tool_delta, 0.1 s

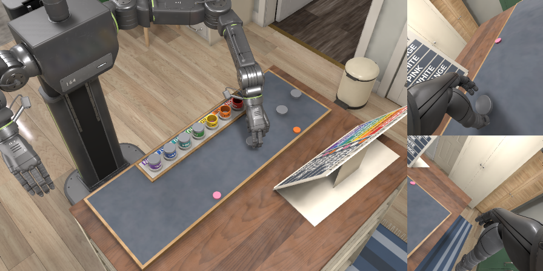R -411 795 532, 0 100 0, 67 0 -74, 81, tips 13 -10 103, 18 89 104, 3 90 105, -11 90 102, -24 88 86. L 127 1054 836, 0 100 0, -25 0 97, 51, tips 13 -7 104, 20 -71 105, 5 -71 105, -8 -34 55, -18 -33 50. Camera 1106, -2 78 63, 100 3 0

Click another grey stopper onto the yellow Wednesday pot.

R500500500500500500500 L500500509500500500493t500496500i500504500m500504500r500500499l500500500
